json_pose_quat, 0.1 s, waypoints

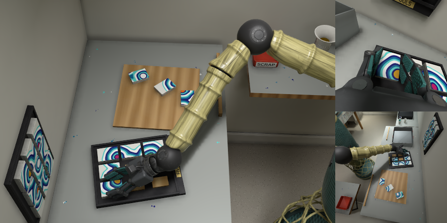R 836 361 46, 67 50 -55, 59 -80 0, 55. Base. Camera 375 908 1384, 26 -55 -80, -90 -44 1
{"arm": {"position": [0.836, 0.361, 0.046], "rotation": [0.149, -0.836, -0.275, -0.450], "gripper": 0.055}, "base": [0.000, 0.000, 0.000]}

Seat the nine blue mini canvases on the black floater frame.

{"arm": {"position": [0.836, 0.363, 0.045], "rotation": [0.146, -0.837, -0.275, -0.450], "gripper": 0.064}, "base": [0.000, 0.000, -0.001]}
